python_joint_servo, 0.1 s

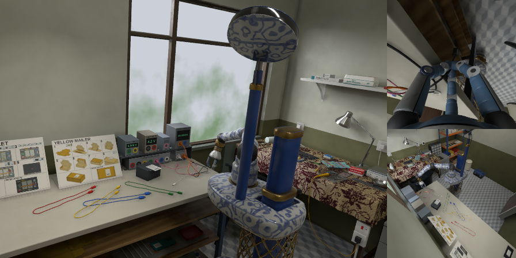R joints 54 85 55 54 137 -71 -47, 575 -238 -19, -2 34 -94, -85 -50 -16, 0, tips 0 -6 147, 4 3 147, -6 5 147. Torso joints 529. Base. Camera -876 1146 818, 75 -61 -26, -61 -79 9
arm.servo_j([0.935, 1.489, 0.965, 0.941, 2.384, -1.232, -0.815])
arm.gripper.move(0.000)
arm.move_thumb(0.000, -0.006, 0.147)
arm.move_index(0.004, 0.003, 0.147)
arm.move_middle(-0.006, 0.005, 0.147)
torso.move(0.529)
base.move(0.000, 0.000, 0.000)

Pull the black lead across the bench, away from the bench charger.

arm.servo_j([0.948, 1.449, 0.968, 0.981, 2.381, -1.231, -0.792])
arm.gripper.move(0.018)
arm.move_thumb(0.000, 0.013, 0.136)
arm.move_index(-0.017, -0.010, 0.130)
arm.move_middle(0.016, -0.009, 0.131)
